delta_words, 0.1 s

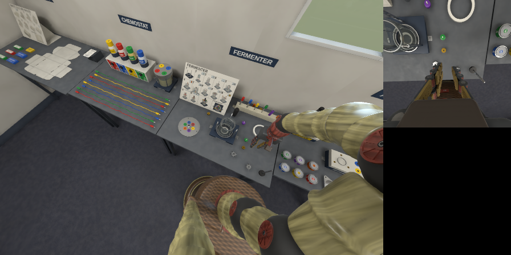R 382 739 246, -1 100 0, 90 1 -43, 26. Base. Camera 1721, 0 90 44, 100 0 0

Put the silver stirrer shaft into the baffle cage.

R right 34 down 5 near 44 tipright 1 B500500500
